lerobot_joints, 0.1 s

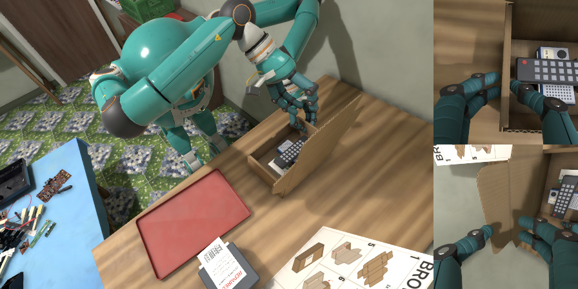R joints 128 36 -60 86 71 -87 -107, 589 81 1146, 61 25 -75, -77 0 -63, 34, tips 0 -26 145, 12 25 146, -12 25 146. L joints 97 83 -77 130 -126 69 -10, 528 236 883, 57 0 -82, 0 -100 0, 12, tips 0 13 146, 12 -17 146, -12 -15 147. Torso joints 403. Base. Camera 778 -247 1523, -53 25 -81, 61 78 -16
{"right_j1.pos": 128.2, "right_j2.pos": 36.4, "right_j3.pos": -60.3, "right_j4.pos": 86.3, "right_j5.pos": 71.3, "right_j6.pos": -86.8, "right_j7.pos": -107.0, "right_grip.pos": 27, "right_thumb_x.pos": 0.0, "right_thumb_y.pos": -26.0, "right_thumb_z.pos": 144.8, "right_index_x.pos": 11.5, "right_index_y.pos": 25.4, "right_index_z.pos": 146.2, "right_middle_x.pos": -11.5, "right_middle_y.pos": 25.5, "right_middle_z.pos": 146.3, "left_j1.pos": 96.7, "left_j2.pos": 83.1, "left_j3.pos": -76.6, "left_j4.pos": 129.9, "left_j5.pos": -125.5, "left_j6.pos": 68.7, "left_j7.pos": -10.2, "left_grip.pos": 9, "left_thumb_x.pos": 0.0, "left_thumb_y.pos": 13.3, "left_thumb_z.pos": 145.8, "left_index_x.pos": 11.5, "left_index_y.pos": -16.8, "left_index_z.pos": 146.3, "left_middle_x.pos": -11.5, "left_middle_y.pos": -14.6, "left_middle_z.pos": 146.7, "t1.pos": 402.9, "forward.pos": 0.0, "left.pos": 0.0, "turn_left.pos": 0.0}

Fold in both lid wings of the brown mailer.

{"right_j1.pos": 129.9, "right_j2.pos": 32.5, "right_j3.pos": -60.0, "right_j4.pos": 70.4, "right_j5.pos": 77.1, "right_j6.pos": -86.7, "right_j7.pos": -117.2, "right_grip.pos": 26, "right_thumb_x.pos": 0.0, "right_thumb_y.pos": -27.0, "right_thumb_z.pos": 144.8, "right_index_x.pos": 11.5, "right_index_y.pos": 26.4, "right_index_z.pos": 146.2, "right_middle_x.pos": -11.5, "right_middle_y.pos": 26.5, "right_middle_z.pos": 146.3, "left_j1.pos": 97.2, "left_j2.pos": 83.3, "left_j3.pos": -76.9, "left_j4.pos": 130.0, "left_j5.pos": -125.3, "left_j6.pos": 68.6, "left_j7.pos": -10.2, "left_grip.pos": 2, "left_thumb_x.pos": 0.0, "left_thumb_y.pos": 7.3, "left_thumb_z.pos": 145.8, "left_index_x.pos": 11.5, "left_index_y.pos": -12.8, "left_index_z.pos": 146.3, "left_middle_x.pos": -11.5, "left_middle_y.pos": -9.6, "left_middle_z.pos": 146.7, "t1.pos": 402.4, "forward.pos": 0.0, "left.pos": 0.0, "turn_left.pos": 0.0}
